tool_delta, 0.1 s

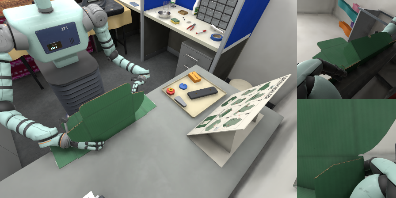R -204 647 314, 73 52 44, 64 -32 -70, 54, tips 18 6 101, 18 73 106, 3 72 105. L -67 720 661, -19 54 -82, 13 84 52, 81, tips 13 11 103, 18 -88 105, 3 -89 105. Base. Camera 1484, 2 75 66, 100 -3 0

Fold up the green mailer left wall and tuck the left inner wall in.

R493497504500498498505t472495495i500499499m500500500 L476496519505496497500t500500500i500499499m500500500 B500500500
